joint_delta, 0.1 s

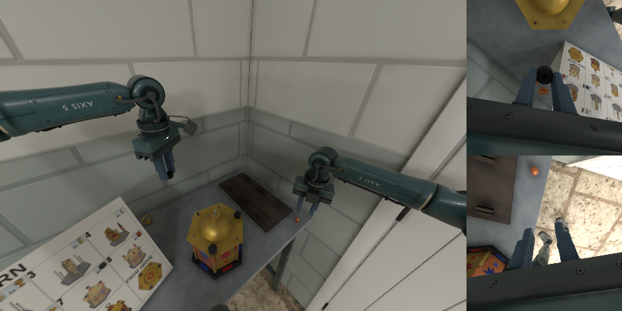R joints 70 53 -76 96 -102 89 70, 479 -283 163, 0 0 -100, -48 -88 0, 31. L joints 110 34 -99 92 -73 93 126, 483 151 346, 0 0 -100, -94 34 0, 23. Torso joints 489. Base. Camera 119 -6 619, 85 -6 -53, -7 -100 0

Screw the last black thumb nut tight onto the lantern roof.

L481426491454495473613490 B500500500
